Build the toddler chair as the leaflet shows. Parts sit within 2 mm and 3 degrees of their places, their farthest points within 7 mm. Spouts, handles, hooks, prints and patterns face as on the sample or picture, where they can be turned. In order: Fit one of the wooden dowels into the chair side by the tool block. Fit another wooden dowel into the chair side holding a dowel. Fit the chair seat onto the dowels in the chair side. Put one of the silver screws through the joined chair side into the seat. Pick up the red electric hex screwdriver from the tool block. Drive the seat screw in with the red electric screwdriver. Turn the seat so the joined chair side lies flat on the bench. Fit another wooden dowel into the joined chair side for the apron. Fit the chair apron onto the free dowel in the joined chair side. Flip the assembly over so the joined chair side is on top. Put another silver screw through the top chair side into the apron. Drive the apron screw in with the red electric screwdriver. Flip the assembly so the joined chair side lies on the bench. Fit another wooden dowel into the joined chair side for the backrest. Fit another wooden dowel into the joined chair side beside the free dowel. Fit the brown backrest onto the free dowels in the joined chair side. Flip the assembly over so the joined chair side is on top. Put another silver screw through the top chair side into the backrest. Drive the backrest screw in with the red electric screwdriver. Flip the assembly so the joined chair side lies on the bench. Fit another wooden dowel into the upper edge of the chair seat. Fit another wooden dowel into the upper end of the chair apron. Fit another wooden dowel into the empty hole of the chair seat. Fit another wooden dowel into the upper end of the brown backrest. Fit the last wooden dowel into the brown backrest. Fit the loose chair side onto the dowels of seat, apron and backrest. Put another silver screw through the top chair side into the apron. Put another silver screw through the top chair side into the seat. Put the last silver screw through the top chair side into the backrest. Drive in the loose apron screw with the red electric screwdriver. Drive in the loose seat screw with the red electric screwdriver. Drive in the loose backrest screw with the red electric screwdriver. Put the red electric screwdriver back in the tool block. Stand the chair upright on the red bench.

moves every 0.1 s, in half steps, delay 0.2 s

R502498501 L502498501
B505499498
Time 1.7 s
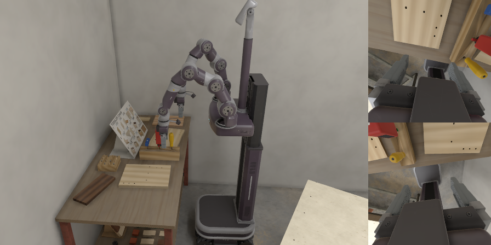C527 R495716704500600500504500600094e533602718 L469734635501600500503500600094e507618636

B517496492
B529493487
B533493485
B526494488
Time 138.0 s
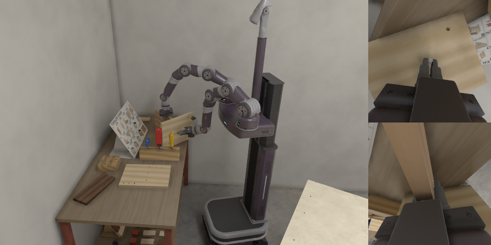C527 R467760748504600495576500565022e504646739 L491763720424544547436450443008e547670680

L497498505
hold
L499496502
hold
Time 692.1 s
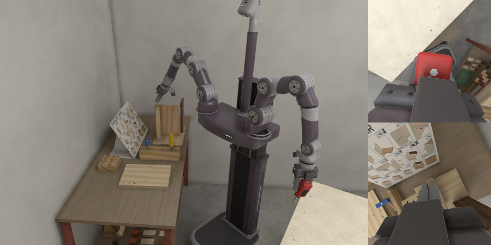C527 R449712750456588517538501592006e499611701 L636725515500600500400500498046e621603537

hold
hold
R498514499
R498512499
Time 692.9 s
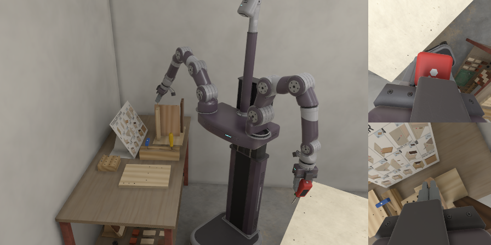C527 R449712750456588517538501592006e499611701 L636725515500600500400500498046e621603537

R499494497
hold
hold
hold
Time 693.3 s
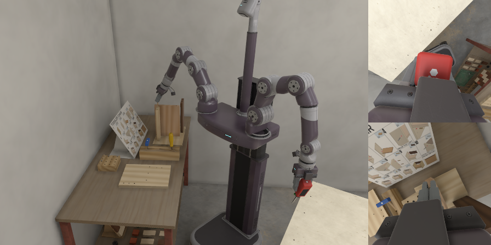C527 R449712750457588517538501592006e499610701 L636725515500600500400500498046e621603537

R497500501
hold
R496502499
R496504499
R497506501
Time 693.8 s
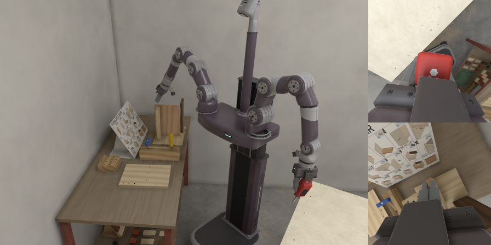C527 R449712750457589517538501592006e499610701 L636725515500600500400500498046e621603537

R500508500
R500512500
R498516499
hold
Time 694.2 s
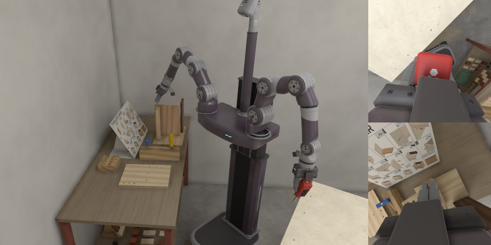C527 R448712751456588517538501593006e499611701 L636725515500600500400500498046e621603537

R498518499
hold
hold
R498516499
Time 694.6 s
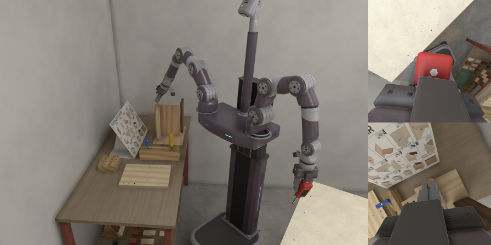C527 R448712751456588517538501592006e499611701 L636725515500600500400500498046e621603537

R498512499
R498506499
R498500499
R498496499
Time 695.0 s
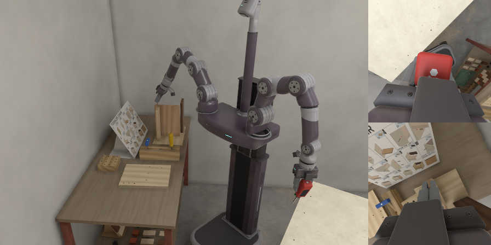C527 R448712751456588517538501592006e499611701 L636725515500600500400500498046e621603537

R498494499
R500494500
hold
hold
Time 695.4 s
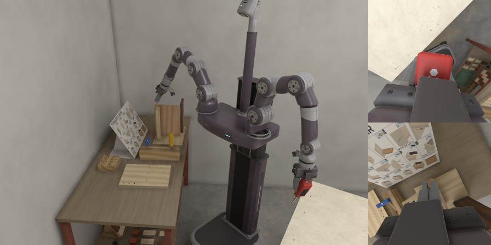C527 R448712751457589517538501592006e499611701 L636725515500600500400500498046e621603537

hold
R499500497
hold
R499502497
R501504496
R501508496
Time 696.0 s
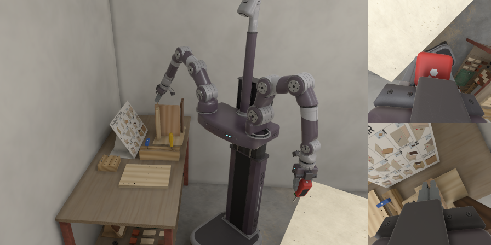C527 R448712751457589517538501592006e499610701 L636725515500600500400500498046e621603537

R501508498
R501512498
R501514498
R498516499
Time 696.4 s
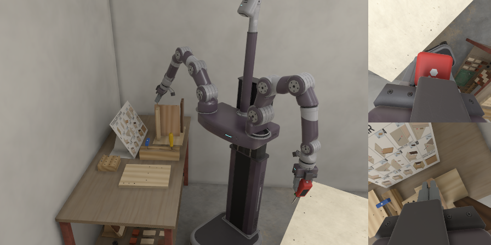C527 R448712750456588517538501592006e499611701 L636725515500600500400500498046e621603537

R498518499
hold
hold
R498516499
